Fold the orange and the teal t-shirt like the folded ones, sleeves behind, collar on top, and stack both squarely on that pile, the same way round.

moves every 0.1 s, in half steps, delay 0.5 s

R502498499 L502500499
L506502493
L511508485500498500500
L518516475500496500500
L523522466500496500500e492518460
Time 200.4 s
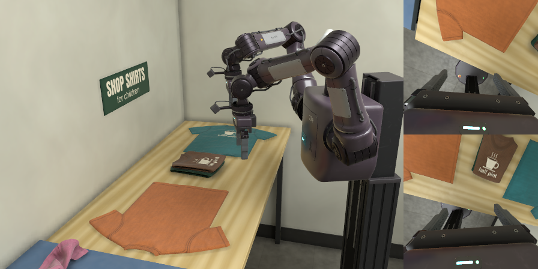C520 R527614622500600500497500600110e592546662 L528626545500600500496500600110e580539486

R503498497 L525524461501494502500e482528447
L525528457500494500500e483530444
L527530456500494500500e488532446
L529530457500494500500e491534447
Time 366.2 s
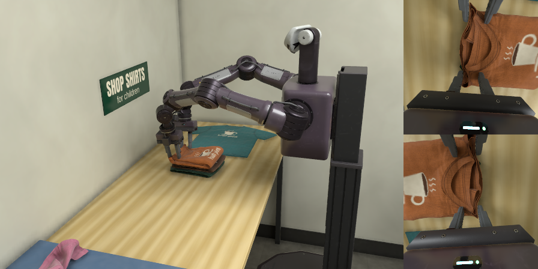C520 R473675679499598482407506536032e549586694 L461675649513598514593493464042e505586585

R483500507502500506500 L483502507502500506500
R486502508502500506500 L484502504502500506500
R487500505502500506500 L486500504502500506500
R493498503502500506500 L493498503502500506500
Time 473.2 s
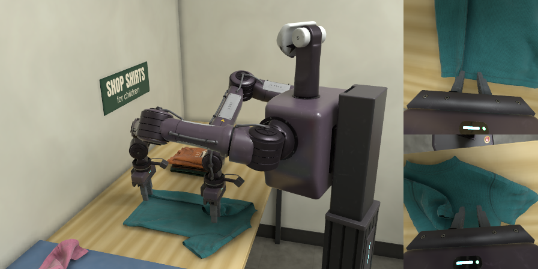C520 R505681535501600500468500405025e535581595 L441682578504599513469514406022e466586503

R516498532 L506498519
R519498535500500500495 L509498522
R521500539 L510498524
R519500540 L510498524500500500497
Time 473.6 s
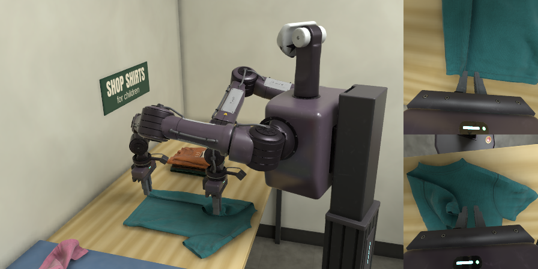C520 R507677539500600500468500405014e537578599 L442679580505599513468514406015e467585505

R518498538 L510498524
R517498534 L509498522
R516500528 L508500518
R515504524500500500503 L507502517
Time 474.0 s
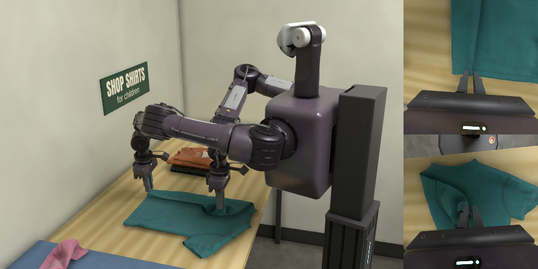C520 R510677547500600500468500405009e540577606 L442679585505599513468514406012e468585510

R511512521500500500503 L505508513
R510520518500500500503 L505514511500500500503
R509524511500500500503e502506506 L503516507500500500503
R508524508500500500496e498508501 L503516503500500500503
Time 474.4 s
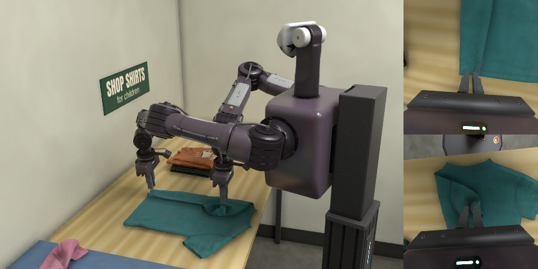C520 R514677554500600500468500405009e545576613 L444679590505599513468514406007e470586515

R503522501 L502514499501500502503
R501520497 L503514497501500502503
R500516496500500500497 L502512495500500500497
R499512494 L500508496
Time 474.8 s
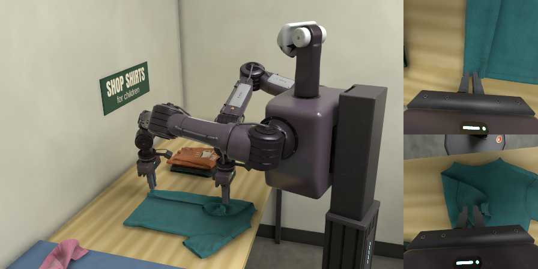C520 R515681558500600500468500405012e546578616 L444682593505599513468514406007e471589518

R498506490500500500507 L499504494
R497502488 L501500491
R497498484 L499498487
R496498480 L498498486
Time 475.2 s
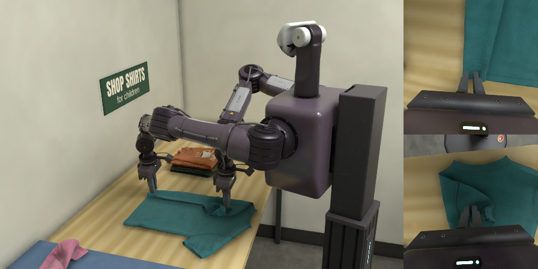C520 R515686558500600500468500405000e545580615 L444685592505599513468514406010e471590518

R494500476 L498498486
R493500475 L497498484
R493498475 L497498484
R493498475 L497498484
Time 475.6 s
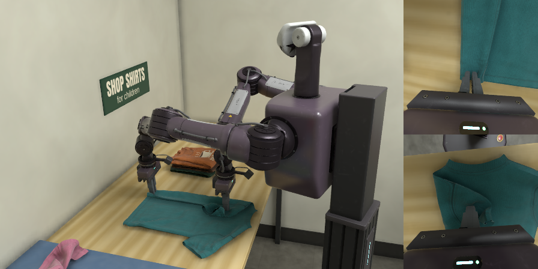C520 R515687556500600500468500405004e543581613 L444686591505599513468514406005e471590517

R495498474 L497498484
R493498475 L497498484
R493498475 L497498484
R493500475 L497498484
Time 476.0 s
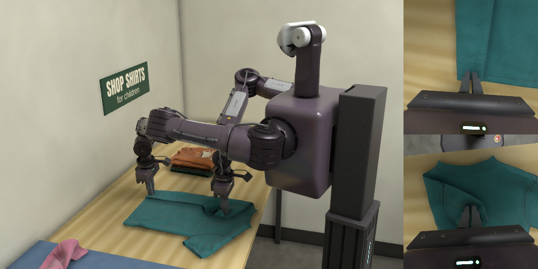C520 R513687550500600500468500405004e540583609 L443686588505599513468514406005e469590514

R493500475 L497498484
R493498475 L497500484
R493498475 L497498484
R493498475 L497498484
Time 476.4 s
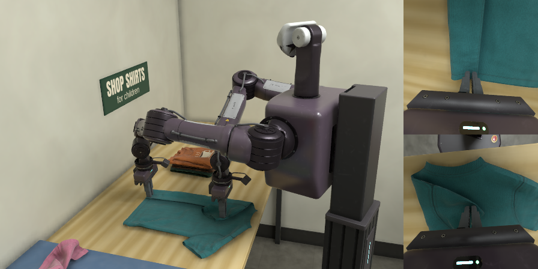C520 R511687544500600500468500405004e538583604 L441686584505599513468514406005e468589510

R494498476 L498498486
R496498480 L499498487
R497498484 L500498489
R499500487 L501498493
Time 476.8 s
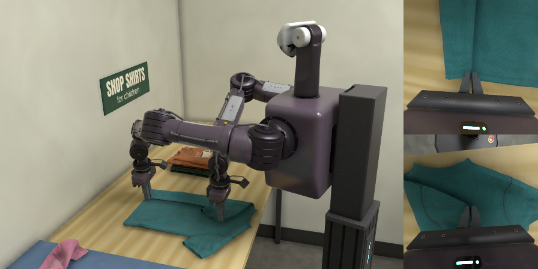C520 R509687539500600500468500405004e535585599 L440686580505599513468514406005e467589507

L501498497
R502498499 L502498499
hold
hold
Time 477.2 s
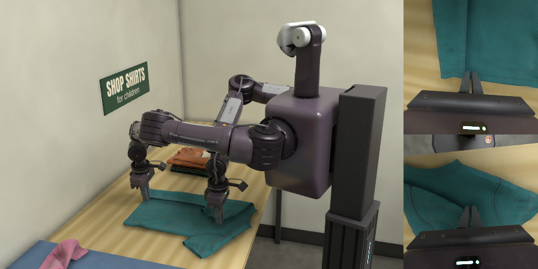C520 R507687534500600500468500405004e534585595 L439686578505599513468514406005e466589505

R503492501500500500504 L504492498498500501503
R503484501500500500506 L504484498498502501505
R504478505 L506478498496504502500
R504474509501500502509 L507474495494504502508
R504470514 L510470493495504504500
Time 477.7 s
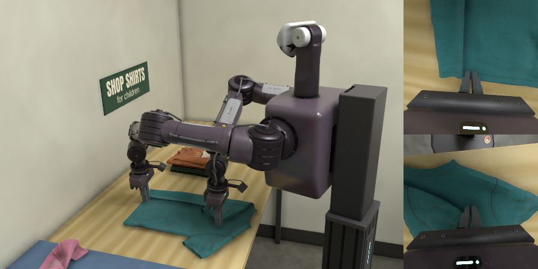C520 R507687533500600500468500405004e533585594 L439686577505599513468514406005e466589504

R507470517500498500504 L512470493495506504503
R508472518 L514472492494506502500e508476508
R506474524500500500504e513480521 L513472490494508502505
R504476531e517476523 L517474488494510502500
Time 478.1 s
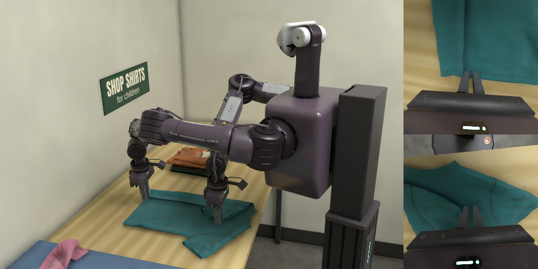C520 R507683534500600500468500405013e534583595 L439683577504599511466512407013e466586505

R507478536500500500505e518482527 L520476485496512502505
R507480541e521488534 L525478483496514502500
R505480548500500500504 L526478480496514502505
R506482554 L529480477496512502500
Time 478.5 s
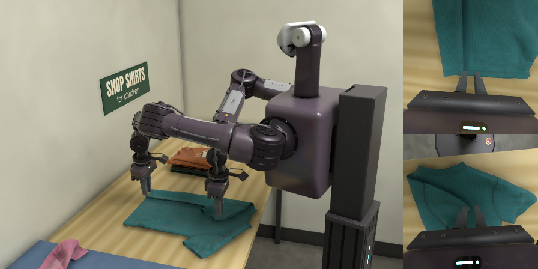C520 R508677538500600500469500405021e537579600 L442677575502600507462508408021e467580505

R505484559502500499504 L533482475496512502503
R505488559 L533486475496512502500
R505490552 L529486477496510502500
R505492541 L524490481496508502500
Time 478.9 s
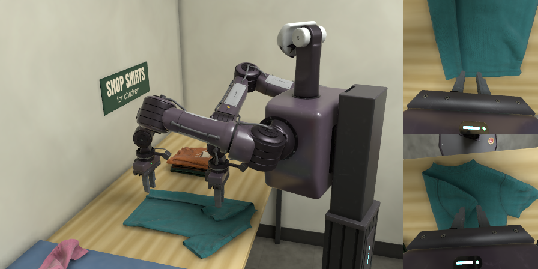C520 R509672546500600500469500405030e542575607 L446672572501600504453504412031e467576501

R503496532 L519494488498506501500
R503498518 L512496493
R502498506 L505498496500500500503
L502498499
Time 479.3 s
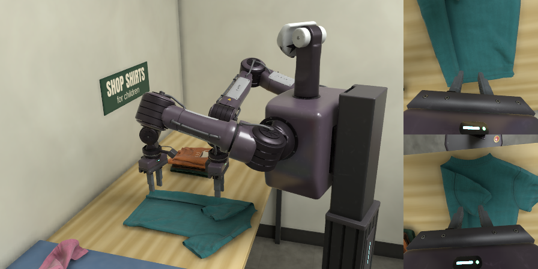C520 R509669559500600501469500405034e548573616 L452668566500600501445501416034e467573496

hold
hold
hold
hold
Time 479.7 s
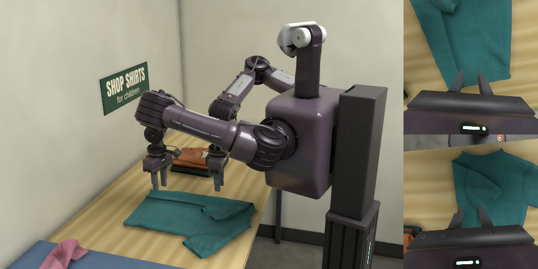C520 R509668564500600500469500405034e551572619 L455667564500600500442500418034e467572495

hold
R503500501 B500500501
R503500503498502501500 B500499503
R504498505 B500499505
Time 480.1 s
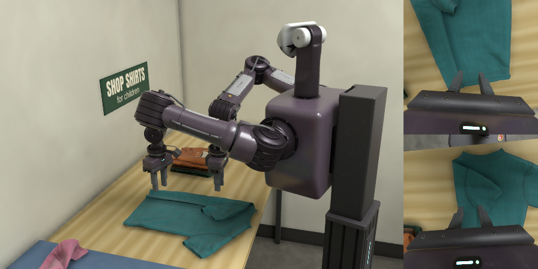C520 R509668564500600501469501405034e551572618 L455667564500600500442500418037e467572495

R506498504500502500500 B500499506
R507500506500504500500 B500499507
R507500506500504500500 B500498508
R508498508500504500500 B500498510
R507498510501504502500 B499498511
R507498510501506502500 B499498512
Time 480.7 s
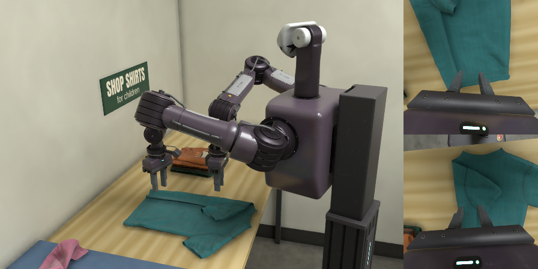C520 R509668564500600500469500405034e550572619 L455667563500600500443500418037e468572493

R508498509500506500500 B500498513
R509500511500506500500 B500497515
R510500513500506500500 B500497516
R510500513500506500500 B500497517
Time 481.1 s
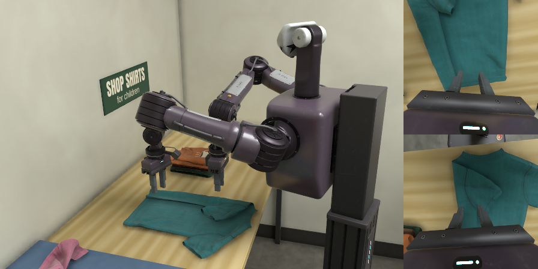C520 R509668565500600500468500405034e549572620 L454667560500600500445500416037e469572491

R511498515500508500500 B500497518
R511498515500508500500 B499496519
R511498515500508500500 B499496520
R512498517500508500500 B500496520
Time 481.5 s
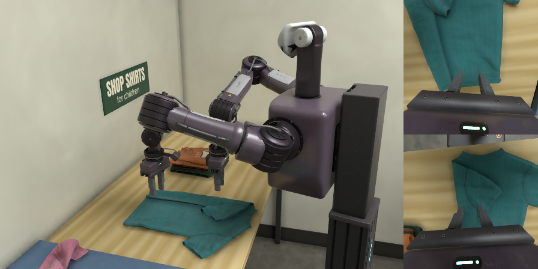C520 R509668564499600500468500405034e548573622 L453667556500600500449500414037e471572487

R512500517500508500500 B500497521
R512500517500510500500 B500496522
R512500517500510500500 B500496523
R512498519500510500500 B500496523
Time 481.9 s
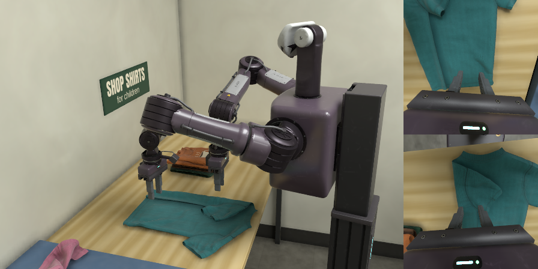C520 R509668565500600500468500405034e545573624 L452667549500600500454500411037e474572481

R515498520500510500500 B499496523
R514498518500510500500 B499495524
R512498519500510500500 B500495524
R512500519502508499500e510498513 B500496524
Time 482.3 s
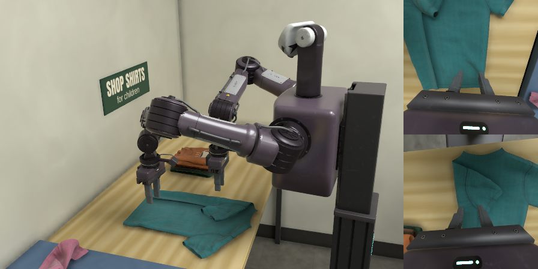C520 R509669565500600500468500405034e541574626 L451667541500600500460500408037e478572475

R512500519502510499500e512494512 B500496524
R512498519500510500500 B499496524
R514498518500510500500 B499495524
R512498519500510500500 B500495524
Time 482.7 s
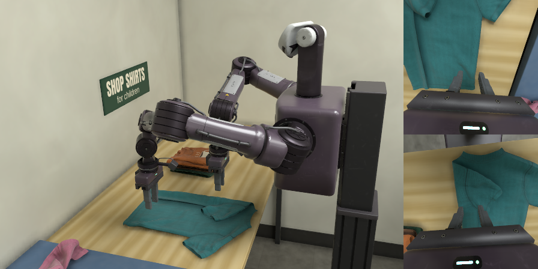C520 R510668565500600500467500406034e538574628 L452667533500600500467500406037e483572468

R512500519500510500500 B500496524
R510500519500510500500 B500496523
R512498517501508502500 B499496522
R513498516501508502500 B499496522
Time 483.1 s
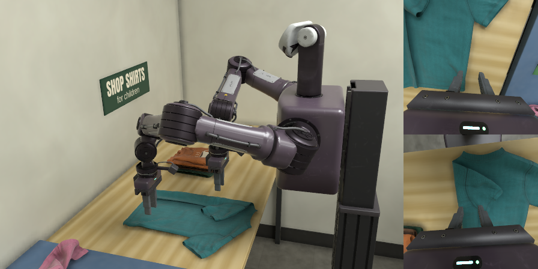C520 R510668565500600500467500406034e534573629 L452667524500600500474500403037e488572462

R514500518500508500500 B500496522
R512500517500508500500 B500496521
R509500516500508500500 B500496520
R511498515500508500500 B500496519
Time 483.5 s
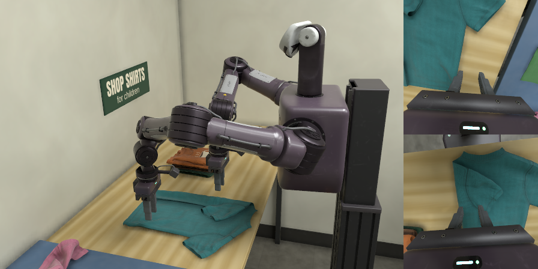C520 R509668565500600500467500406034e530574631 L453667516500600500481500402037e493572457

R511498515500508500500 B500497519
R511498515500508500500 B499497518
R509498511500506500500 B499497517
R509500511500506500500 B500497515
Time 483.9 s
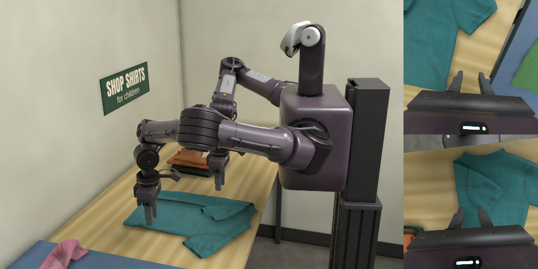C520 R510669565499600500467500405034e526575632 L455667509500600500488500401037e499572453

R509500511500506500500 B500497514
R507500510500506500500 B500498513
R507498510500506500500 B500498512
R508498508 B500498510
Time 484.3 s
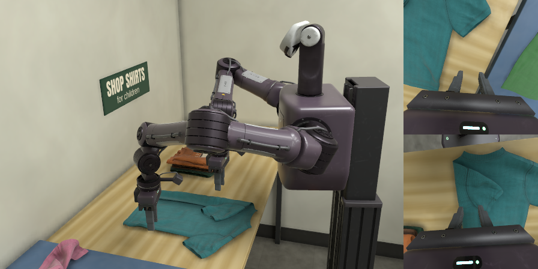C520 R510668565500600500467500406034e523575633 L456667502500600500494500400037e504572449

R507500506500502500500 B500498509
R505500507500504500500 B500499508
R504498505 B500499507
R503498503 B499499505
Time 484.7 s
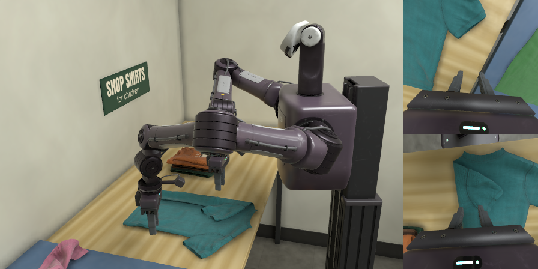C520 R510669565500600500467500406034e521576634 L458667498500600500498500400037e507572446

R503498503500502500500 B499499504
hold
hold
hold
